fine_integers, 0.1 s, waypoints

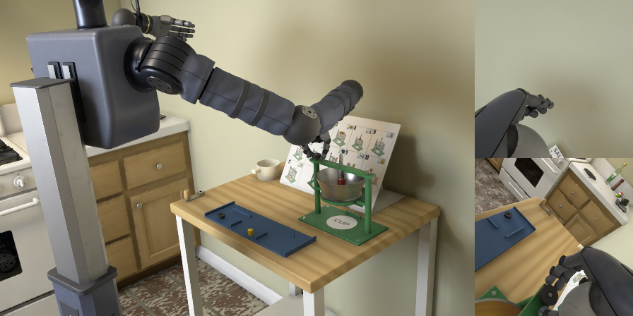R 548 -325 209, 0 0 -100, -1 100 0, 29, tips 15 24 124, 24 69 125, 6 69 125, -10 41 66, -21 39 60. L 517 115 610, 59 -79 -19, -77 -62 16, 96, tips 15 12 123, 21 -106 124, 4 -106 125, -13 -107 122, -28 -104 102. Base. Camera -670 -989 693, 74 59 -33, 60 -80 -8
54845,-32452,20918,154,-31408,-39,2924,1469,2447,12418,2382,6890,12529,605,6851,12466,-982,4071,6623,-2144,3877,5961,51668,11549,60985,18692,-7526,14245,9600,1503,1200,12308,2112,-10566,12423,398,-10620,12530,-1256,-10691,12154,-2816,-10437,10222,0,0,0

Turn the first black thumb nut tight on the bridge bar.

54783,-32468,20893,-1216,-31384,-40,730,1464,3583,12417,2381,5765,12526,605,5751,12566,-983,4069,6631,-2117,3874,5995,51598,11573,61059,18690,-7530,14250,9600,1502,1195,12310,2112,-10563,12425,398,-10616,12531,-1257,-10692,12153,-2816,-10435,10223,11,0,5
